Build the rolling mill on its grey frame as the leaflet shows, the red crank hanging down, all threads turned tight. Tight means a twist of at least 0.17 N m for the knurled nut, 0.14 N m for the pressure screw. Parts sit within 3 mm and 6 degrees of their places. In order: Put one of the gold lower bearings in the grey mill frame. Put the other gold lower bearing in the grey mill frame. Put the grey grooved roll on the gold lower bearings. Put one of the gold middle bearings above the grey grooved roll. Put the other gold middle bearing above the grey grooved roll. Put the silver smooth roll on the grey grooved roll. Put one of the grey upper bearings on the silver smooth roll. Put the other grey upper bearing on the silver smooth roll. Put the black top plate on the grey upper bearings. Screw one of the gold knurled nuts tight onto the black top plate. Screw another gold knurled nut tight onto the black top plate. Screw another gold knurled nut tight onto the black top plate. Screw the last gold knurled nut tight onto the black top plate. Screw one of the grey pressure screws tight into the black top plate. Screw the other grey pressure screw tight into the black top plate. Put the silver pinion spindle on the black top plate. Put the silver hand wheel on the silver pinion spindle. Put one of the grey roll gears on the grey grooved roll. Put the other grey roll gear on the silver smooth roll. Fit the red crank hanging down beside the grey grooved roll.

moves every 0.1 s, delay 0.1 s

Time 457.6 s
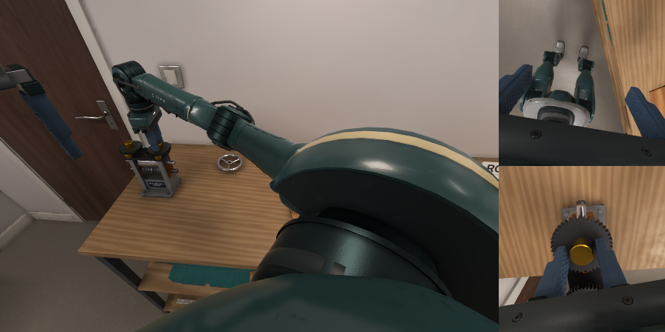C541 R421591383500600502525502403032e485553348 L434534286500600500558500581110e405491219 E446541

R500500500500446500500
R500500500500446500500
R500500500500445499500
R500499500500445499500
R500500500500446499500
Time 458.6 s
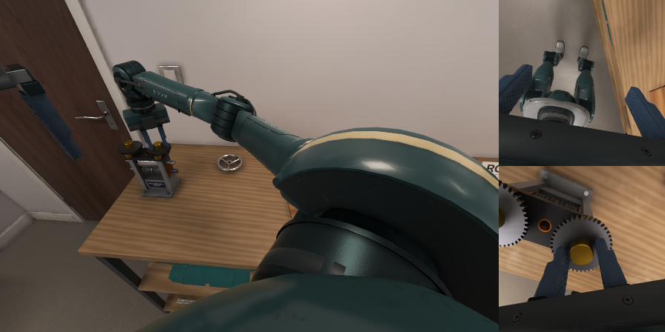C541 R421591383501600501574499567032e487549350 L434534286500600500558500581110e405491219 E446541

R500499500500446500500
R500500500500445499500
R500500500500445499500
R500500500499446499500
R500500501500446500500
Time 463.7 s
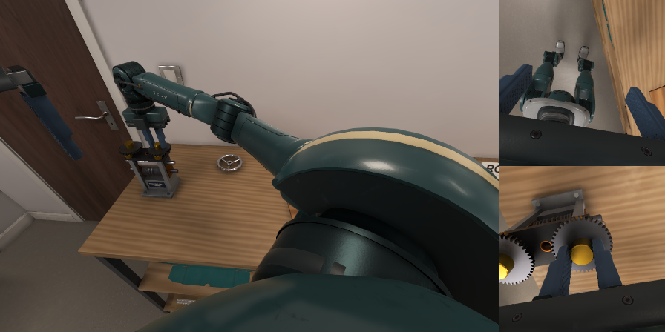C541 R421592383501600502599500485026e487550349 L434534286500600500558500581110e404491219 E446541

R500500499500516500500
hold
hold
hold
R500500500500501500510
hold
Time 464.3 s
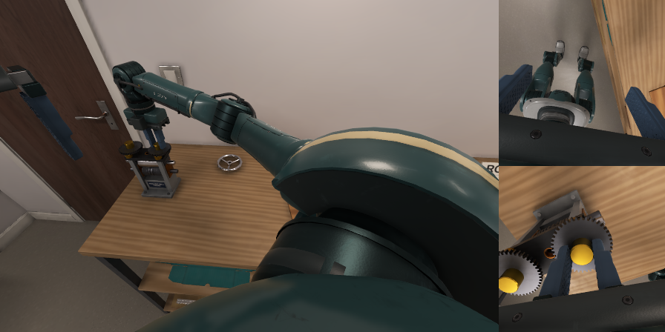C541 R421592383501600502596500472026e487550349 L434534286500600500558500581110e404491219 E446541

hold
hold
R500498500
R500494500
R500491499
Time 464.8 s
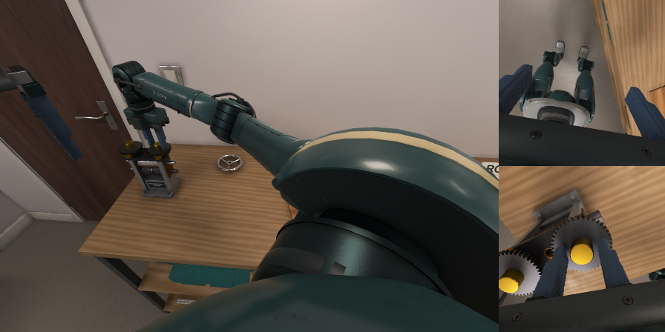C541 R421590383501600502596500471035e487550349 L434534286500600500558500581110e404491219 E446541

R500489499
R500489500
R500490500
R500493500
hold
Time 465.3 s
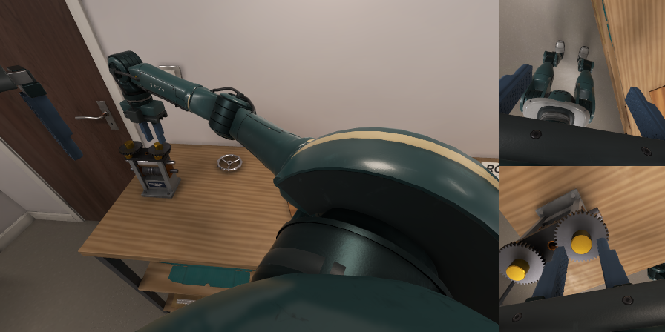C541 R421585383501600502596500471035e486547350 L434534286500600500558500581110e404491219 E446541

hold
hold
R506498500500499500500
R515497499
R529497499500499500500
R543499498e550504520
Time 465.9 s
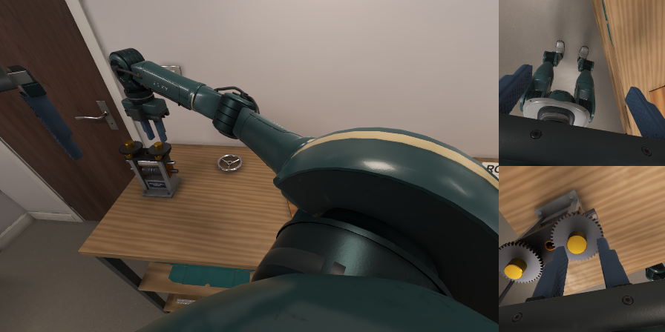C541 R425584382501600502596500472035e494550353 L434534286500600500558500581110e405491219 E446541

R555502497500499500500e565498521
R563506496e571496516
R567510495499499500500
R567512495
R567512496499499500500
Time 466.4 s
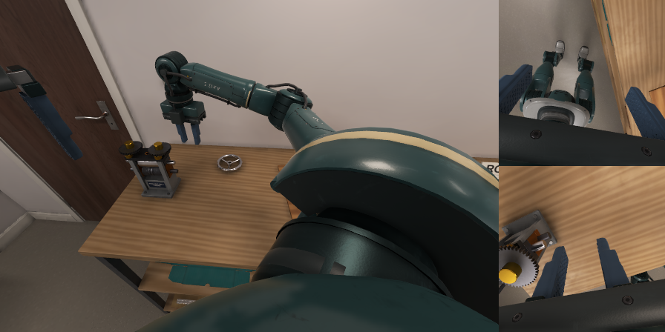C541 R457587380500600503596500474035e531549359 L434534286500600500558500581110e404491219 E446541

R567512496499499500497
R566511495
R566511495499499500500
R565511496
R565512496500499499500
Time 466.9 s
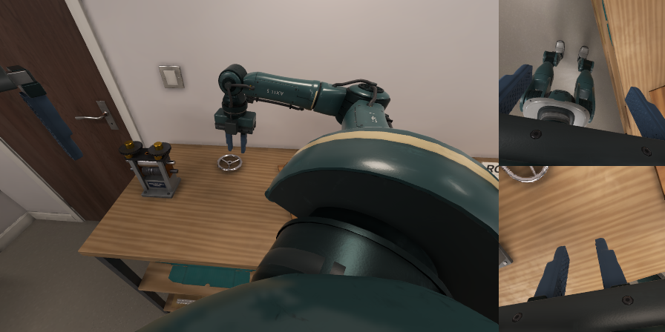C541 R493594378500600501597501475032e566540349 L434534286500600500558500581110e404491219 E446541

R566512496500499499500e546469463
R566512496e541471460
R566511496500499500500
R566511496
R566512496
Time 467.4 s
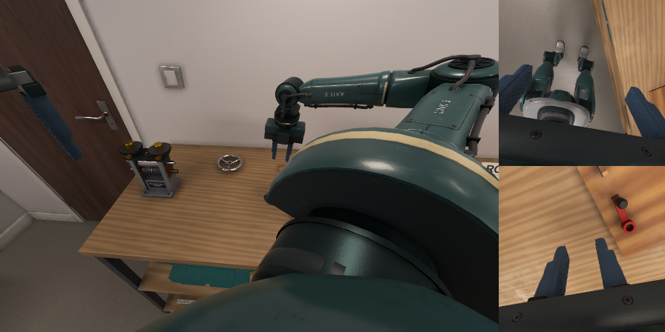C541 R529601375500600501597500477032e586524327 L434535286500600500558500581110e404491219 E446541

R565512496499499500500e518486465
R566511496e515492468
R566511497500499500500e513495471
R565512496e511498475
R566512496500499499500e509502479
